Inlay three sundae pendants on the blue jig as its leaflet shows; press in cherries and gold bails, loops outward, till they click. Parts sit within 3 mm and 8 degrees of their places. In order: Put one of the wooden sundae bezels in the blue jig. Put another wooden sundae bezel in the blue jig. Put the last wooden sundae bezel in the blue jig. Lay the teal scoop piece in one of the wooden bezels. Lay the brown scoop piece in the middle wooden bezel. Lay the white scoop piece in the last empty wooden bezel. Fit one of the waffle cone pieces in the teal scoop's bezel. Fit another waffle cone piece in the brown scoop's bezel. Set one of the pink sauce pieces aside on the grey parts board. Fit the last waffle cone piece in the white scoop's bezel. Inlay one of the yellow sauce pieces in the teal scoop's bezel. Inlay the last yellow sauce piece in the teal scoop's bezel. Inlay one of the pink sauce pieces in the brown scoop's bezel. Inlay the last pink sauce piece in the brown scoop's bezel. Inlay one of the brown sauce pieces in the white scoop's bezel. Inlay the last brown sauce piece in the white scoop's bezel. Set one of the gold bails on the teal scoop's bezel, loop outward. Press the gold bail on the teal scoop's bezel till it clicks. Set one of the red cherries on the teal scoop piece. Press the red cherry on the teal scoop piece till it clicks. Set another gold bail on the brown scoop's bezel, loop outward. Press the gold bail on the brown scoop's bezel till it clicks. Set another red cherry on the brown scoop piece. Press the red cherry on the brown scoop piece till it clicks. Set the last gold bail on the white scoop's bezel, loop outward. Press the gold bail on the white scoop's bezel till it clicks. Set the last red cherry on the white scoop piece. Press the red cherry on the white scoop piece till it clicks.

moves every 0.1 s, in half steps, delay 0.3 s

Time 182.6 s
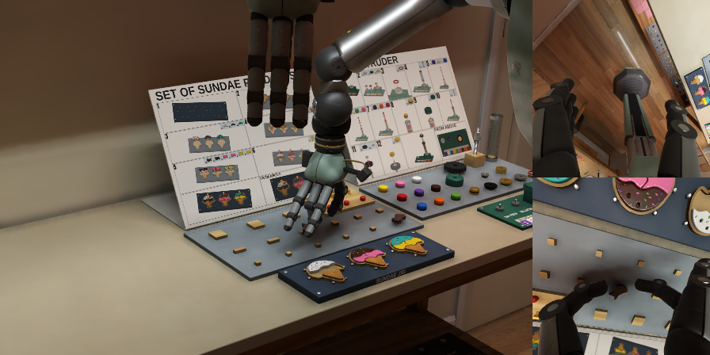C521 R530681667499600498460498409035t500473629i523601631m500526631r477602629e588562677 L506567489500600500504500600126t500576645i523426647m500426647r477426647e559486434

R492510510502470500500
R498510502
R502506498
R502502498500500502500
hold
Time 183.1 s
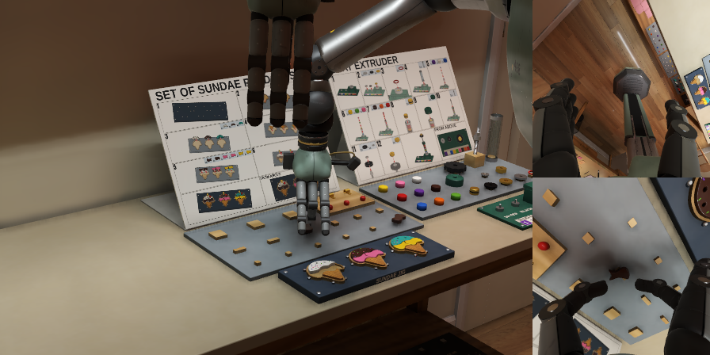C521 R525683672501600500506500400035t500473629i523601631m500526631r477602629e583564675 L506567489500600500504500600126t500576645i523426647m500426647r477426647e559486434

hold
hold
R502512498500502500500
R500524498
R500524500
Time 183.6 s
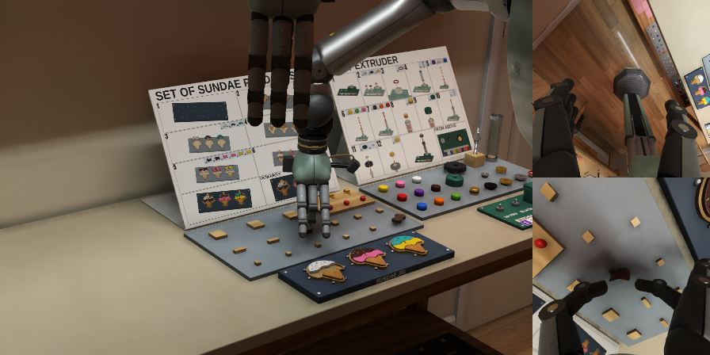C521 R525683672500600500507500400035t500473629i523601631m500526631r477602629e583565675 L506567489500600500504500600126t500576645i523426647m500426647r477426647e559486434

R502516498
R504510499
R502504498
hold
hold
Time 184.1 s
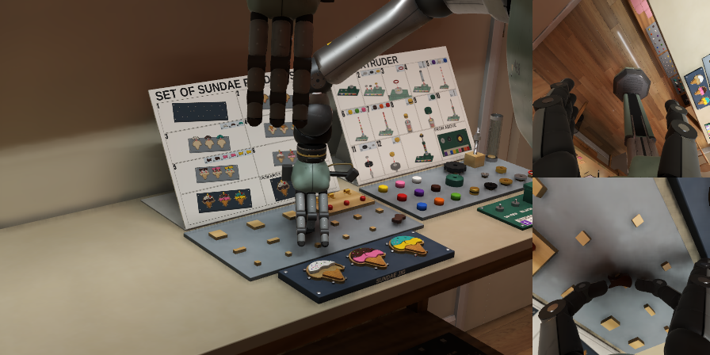C521 R525689672500600500506500400035t500473629i523601631m500526631r477602629e581567674 L505567489500600500504500600126t500576645i523426647m500426647r477426647e559486434

Rt500504500i500502498m500498500
Rt500507500m500495500
hold
Rt500504500m500495500
Rt500498500m500499500
Ri500501499m500498499r500498502
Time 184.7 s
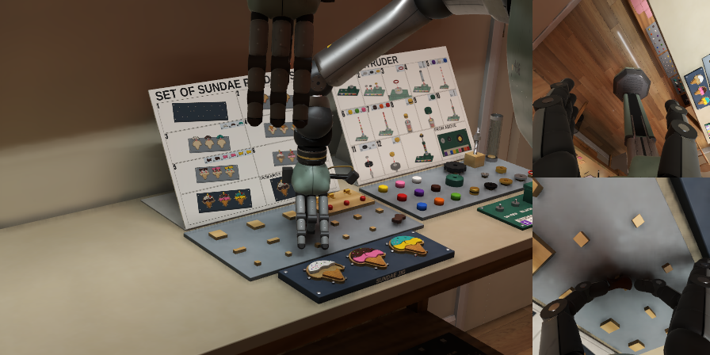C521 R525689672500600500506500400029t500477629i523600631m500523630r477602629e581567674 L506567489500600500504500600126t500576645i523426647m500426647r477426647e559486434

R502500500r500497503
Rt500500499i500500499m500498499r500496503
Rr500496503
Ri500501499
Rt500501500r500499501
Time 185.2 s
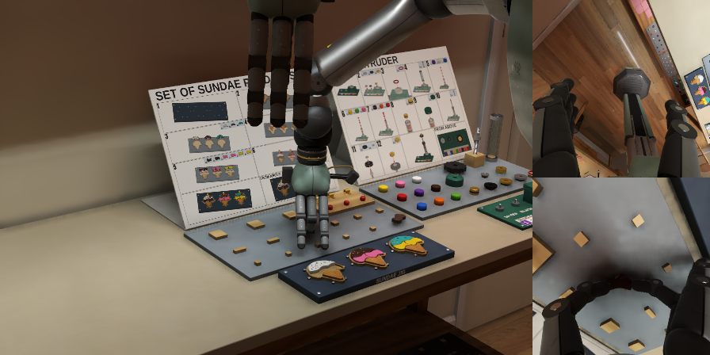C521 R525689672500600500506500400028t500476629i523600632m500521630r477601630e581567674 L506567489500600500504500600126t500576645i523426647m500426647r477426647e559486434

R502496498
R502492498
R500488498
R500480498
R502474498
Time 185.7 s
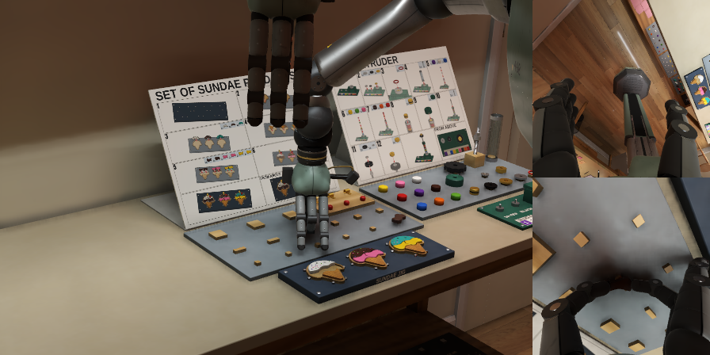C521 R525689672500600500506500400027t500476629i523597634m500521630r477597633e581567674 L506567489500600500504500600126t500576645i523426647m500426647r477426647e559486434

R502474500
R502476500
R502484498
hold
R502498498
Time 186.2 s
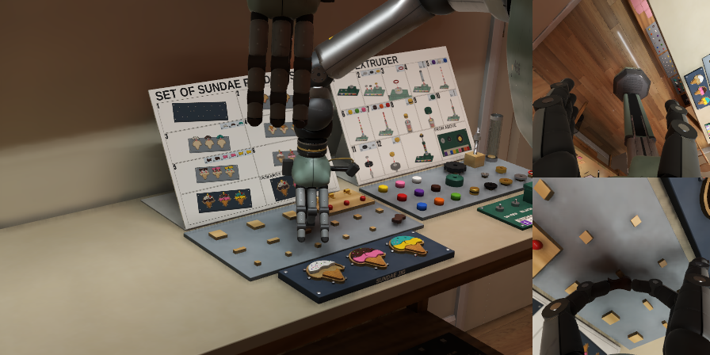C521 R524684672500600500506500400027t500476629i523597634m500521630r477597633e583565675 L506567489500600500504500600126t500576645i523426647m500426647r477426647e559486434

hold
hold
R502492498
R501488494502502500500
R504486475502512500500
R505490448500524500500
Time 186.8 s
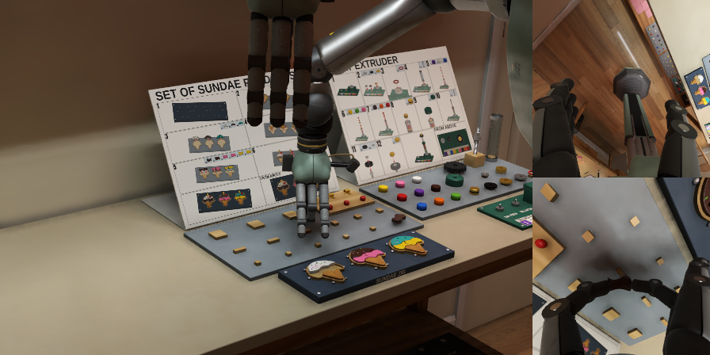C521 R525683672500600500506500400027t500476629i523597634m500521630r477597633e583565675 L506567489500600500504500600126t500576645i523426647m500426647r477426647e559486434

R507494412500542500500
R508496381500556500500e477506494
R509498366500564500500
R509498366500566500500
R512502372500562498500
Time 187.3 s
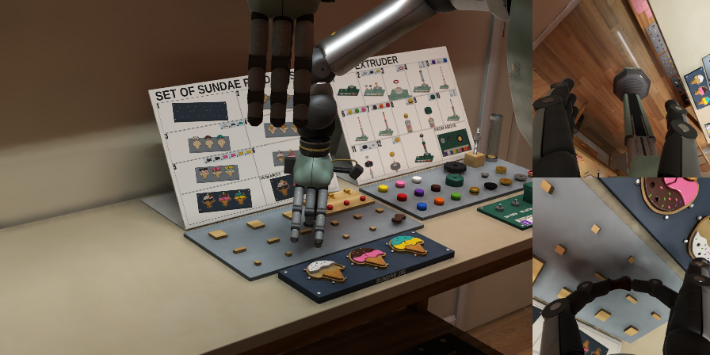C521 R526681654500600500476500403027t500476629i523597634m500521630r477597633e582565675 L506567489500600500504500600126t500576645i523426647m500426647r477426647e559486434

R509506389500554498500
R507514422500540500500
R505520457500522500500
R503520481500510500500
R501516496
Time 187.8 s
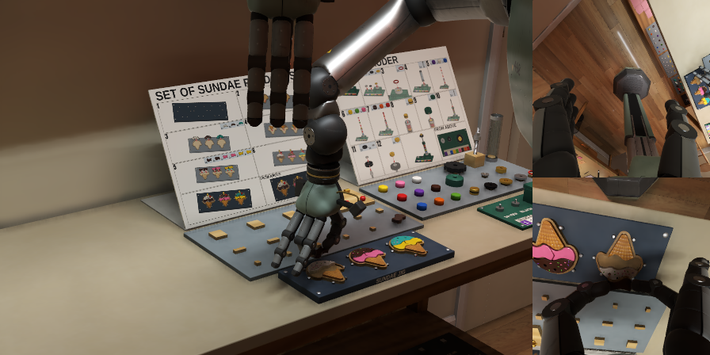C521 R528683624500600500431500427027t500476629i523597634m500521630r477597633e571572670 L506567489500600500504500600126t500576645i523426647m500426647r477426647e559486435

R500508500
R502502500
hold
hold
R502500498500498502500
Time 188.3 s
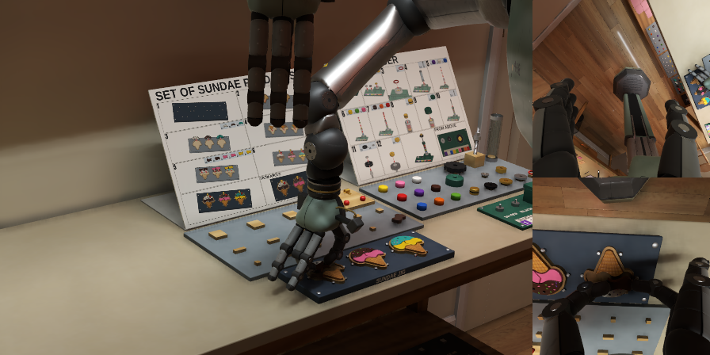C521 R528687621500600500428500431027t500476629i523597634m500521630r477597633e569575668 L506567489500600500504500600126t500576645i523426647m500426647r477426647e559486434

R502502498500496502500
R502506498
R500508498
R500508498
R502508500
hold
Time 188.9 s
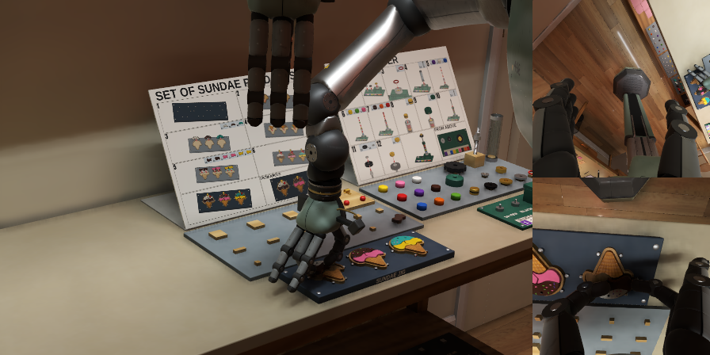C521 R528688621500600500429500429027t500476629i523597634m500521630r477597633e569575668 L506567489500600500504500600126t500576645i523426647m500426647r477426647e559486434

hold
hold
hold
R500498500
R500496500500502498500
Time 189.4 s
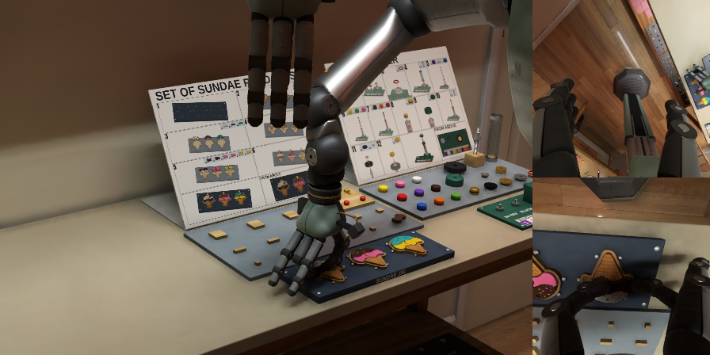C521 R528689621499600500429500429027t500476629i523597634m500521629r477597633e569576668 L506567489500600500504500600126t500576645i523426647m500426647r477426647e559486435

R502496498494508491500
R503498495489512486500
R503502495492510487500
R502506498
Rm500499501
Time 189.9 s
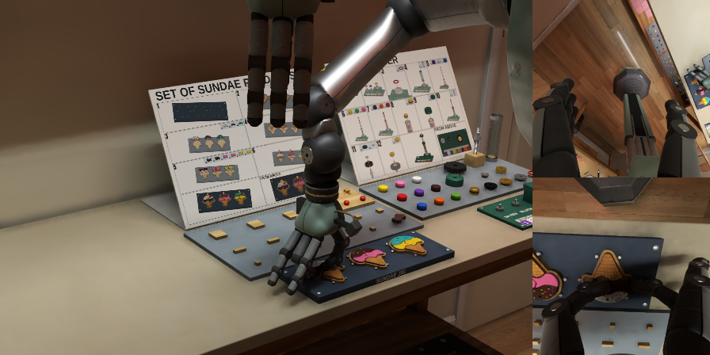C521 R528689621504600497427501432027t500476629i523597634m500521630r477597633e568576668 L506567489500600500504500600126t500576645i523426647m500426647r477426647e559486435

hold
R502502500m500500501
Rt500502499
R504502499500498500500
R508500497500488500500
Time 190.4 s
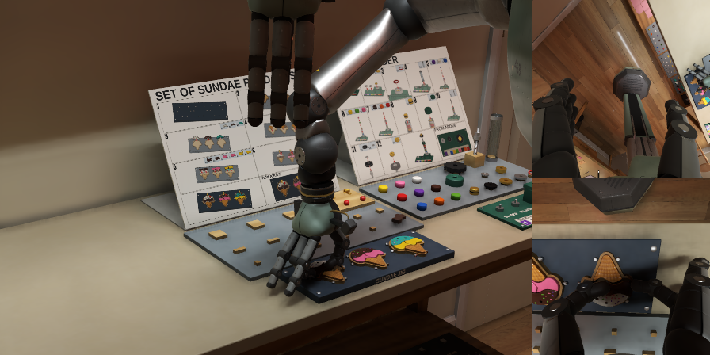C521 R528689620508600495425502434027t500476629i523597634m500520630r477597633e567576667 L506567489500600500504500600126t500576645i523426647m500426647r477426647e559486434

R511500494500478500500t500501500i500502498
R509500494500482502500t500500501i500501499
Rt500499500i500501500
Rt500499500m500501500
Rt500498500m500502500
Rt500498500i500500501m500503500
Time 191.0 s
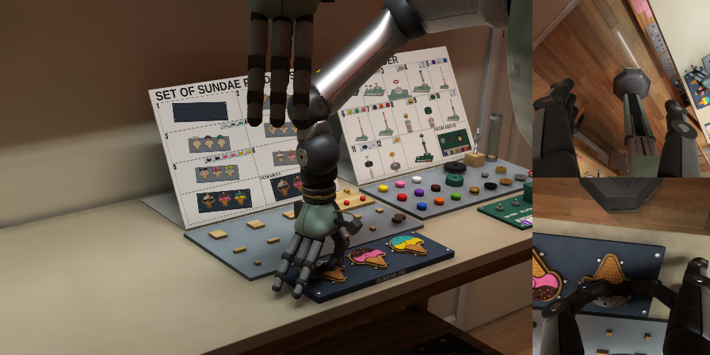C521 R529690620508600495432502426026t500476629i523595635m500520629r477597633e567576667 L506567489500600500504500600126t500576645i523426647m500426647r477426647e559486435

Rt500498500i500501500
Rm500503501
Rm500503501
Rm500503501
R500496500m500503501
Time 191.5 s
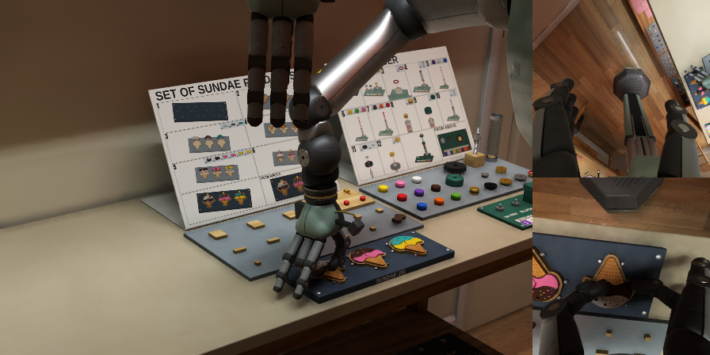C521 R530690620508600495433502426030t500474629i523597634m500522629r477597633e567577667 L506567489500600500504500600126t500576645i523426647m500426647r477426647e559486434

R496486499e489490498
R491476493500500502500
R480482487500502514500i500503498r500503498
R471494485498502525500i500504496m500500501r500504497
R480504487499502520500i500504496r500504497
R493508495i500504497
R500510498i500503498
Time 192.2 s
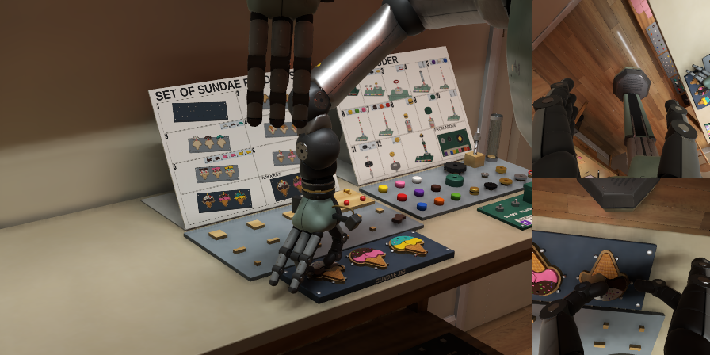C521 R526686618501600495432497427033t500473629i523599633m500525630r477599632e568574668 L505567489500600500504500600126t500576645i523426647m500426647r477426647e559486434

R502510500i500504496r500501499
hold
Ri500503497
Rt500499502i500503498
hold
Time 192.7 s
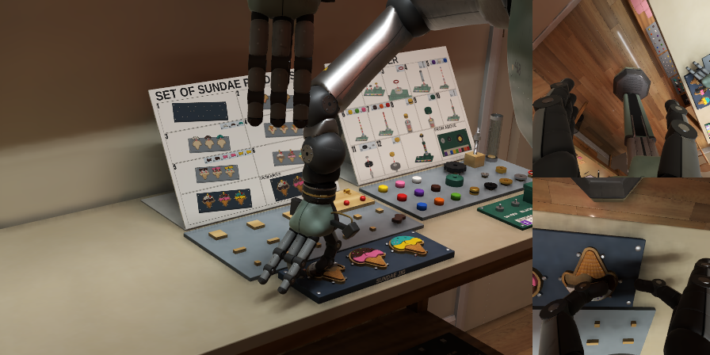C521 R524688617495600495432493427033t500474627i523600632m500525631r477602630e569575668 L506567489500600500504500600126t500576645i523426647m500426647r477426647e559486434

Rt500499503i500503497
R502498498
R502492498i500501499
R502486500
R504480501t500502500m500498500
